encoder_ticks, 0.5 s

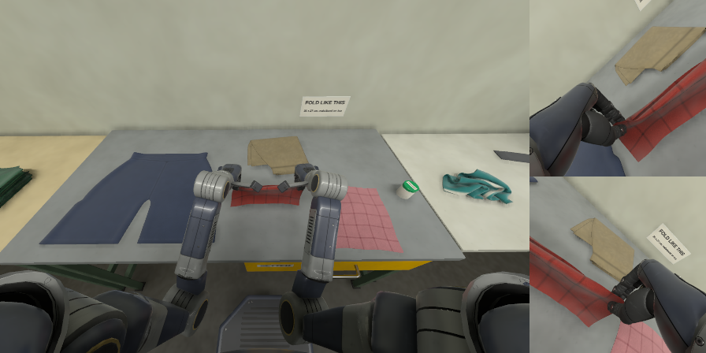R joints -63 27 63 111 -15 -76 -17, 510 -124 968, 17 0 -99, 98 10 17, 1, tips 16 35 124, 21 51 126, 4 50 126, -12 47 121, -28 49 109. L joints -16 16 -1 111 -10 -81 10, 507 102 969, 17 0 -99, -98 7 -17, 0, tips 14 -37 124, 17 -51 126, 4 -51 126, -13 -47 122, -28 -49 110. Torso joints 634. Base. Head 0 50. Camera 110 1 1491, 64 0 -77, 0 -100 0
1336,2357,2759,3313,1875,1180,1858,1,16,35,124,21,51,126,4,50,126,-12,47,121,-28,49,109,1869,2228,2034,3306,1938,1130,2163,0,14,-37,124,17,-51,126,4,-51,126,-13,-47,122,-28,-49,110,634,0,0,2048,2050,2615

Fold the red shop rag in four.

1127,2114,2856,3347,1941,1413,2058,0,18,57,116,20,38,121,5,43,123,-12,47,121,-28,49,109,1856,2081,2017,3338,1853,1387,2226,0,17,-58,117,19,-36,120,5,-43,123,-13,-48,122,-28,-49,110,635,0,0,2048,2050,2615
